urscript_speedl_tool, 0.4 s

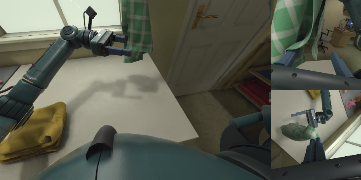R -4 -65 413, -50 87 -3, -86 -49 11, 2. L -21 177 369, 99 10 -12, -12 -1 -99, 80. Base. Head -14 48. Camera 1225, 0 75 66, 100 0 0

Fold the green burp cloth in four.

speedl(in_tool([0.000, 0.000, 0.000, 0.00, 0.00, 0.00]), a=5) # right
rq_move(249) # right
speedl(in_tool([0.001, -0.001, -0.001, 0.00, 0.00, 0.00]), a=5) # left
rq_move(71) # left
set_base([0.000, 0.000, 0.000])
set_head([0.00, 0.00])
